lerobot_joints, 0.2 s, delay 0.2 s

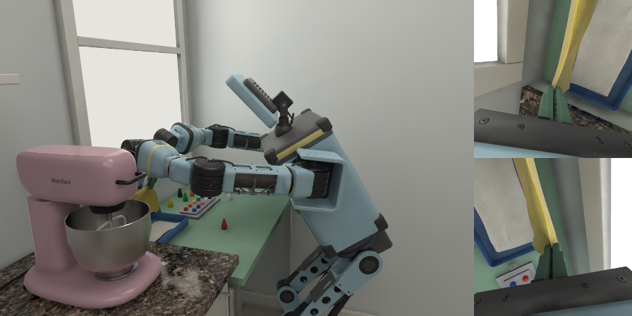R joints 130 4 -88 62 73 -91 -13, 665 -25 180, 40 -14 -91, 86 -30 42, 2. L joints 128 21 -86 59 85 -76 -71, 729 150 183, 40 -14 -91, -85 31 -42, 3. Torso joints 361. Base. Camera 283 1302 609, 2 -97 -24, -100 -1 -3
{"right_j1.pos": 130.2, "right_j2.pos": 3.6, "right_j3.pos": -88.4, "right_j4.pos": 62.3, "right_j5.pos": 73.4, "right_j6.pos": -91.0, "right_j7.pos": -13.0, "right_grip.pos": 2, "left_j1.pos": 128.3, "left_j2.pos": 21.0, "left_j3.pos": -86.2, "left_j4.pos": 58.6, "left_j5.pos": 85.0, "left_j6.pos": -75.9, "left_j7.pos": -71.4, "left_grip.pos": 2, "t1.pos": 361.2, "forward.pos": 0.0, "left.pos": 0.0, "turn_left.pos": 0.0}

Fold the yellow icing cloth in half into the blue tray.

{"right_j1.pos": 127.7, "right_j2.pos": 3.8, "right_j3.pos": -89.3, "right_j4.pos": 62.4, "right_j5.pos": 71.5, "right_j6.pos": -89.1, "right_j7.pos": -12.4, "right_grip.pos": 0, "left_j1.pos": 125.8, "left_j2.pos": 21.5, "left_j3.pos": -86.4, "left_j4.pos": 59.8, "left_j5.pos": 83.4, "left_j6.pos": -73.7, "left_j7.pos": -70.7, "left_grip.pos": 5, "t1.pos": 361.2, "forward.pos": 0.1, "left.pos": 0.1, "turn_left.pos": 0.0}
